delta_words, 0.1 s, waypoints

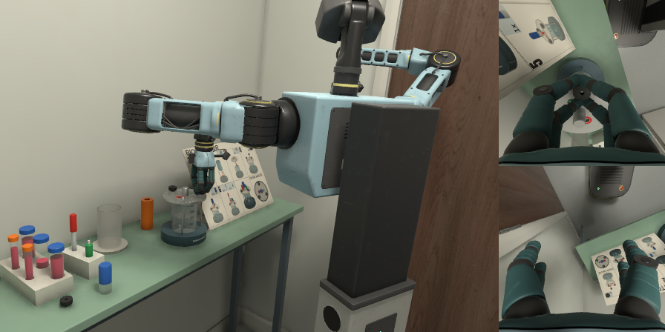R 335 136 1355, 0 100 0, -86 0 -51, 112, tips 19 -66 131, 19 66 131, -19 66 131, -19 -66 131. L -126 384 1164, 0 100 0, 45 0 -90, 0, tips 19 0 128, 19 -7 132, -19 -3 130, -19 6 131. Base. Camera 546, 2 24 97, 100 -8 0

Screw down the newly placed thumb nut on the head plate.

R right 1 tipaway 0 L right 1 near 1 cw 46t499511503i500497499m500492500r500505500 B500499500
